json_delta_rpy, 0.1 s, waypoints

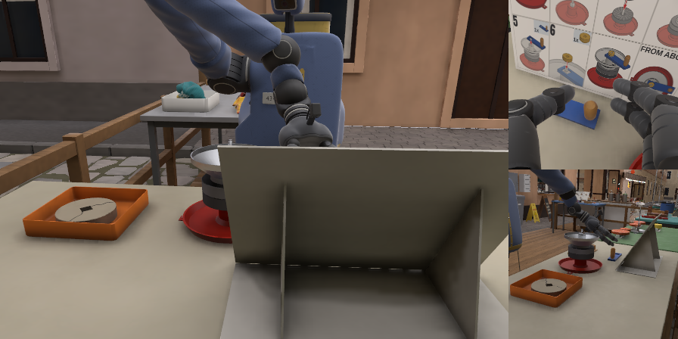R 828 146 918, 75 33 -57, 40 -92 -1, 52, tips 0 -38 176, 15 37 178, -15 37 178. Base. Camera 1488 136 1185, -93 -17 -32, -18 98 0

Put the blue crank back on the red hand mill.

{"arm": {"position": {"x": -0.1, "y": -0.7, "z": -25.5}, "rotation": {"roll": 0.1, "pitch": 0.0, "yaw": 0.1}, "thumb": {"thumb_x": 0.0, "thumb_y": -0.1, "thumb_z": 0.0}, "index": {"index_x": 0.0, "index_y": 0.7, "index_z": 0.0}, "middle": {"middle_x": 0.0, "middle_y": 1.0, "middle_z": -0.1}}, "base": {"forward": -0.2, "left": 0.4, "turn_left": 0.0}}
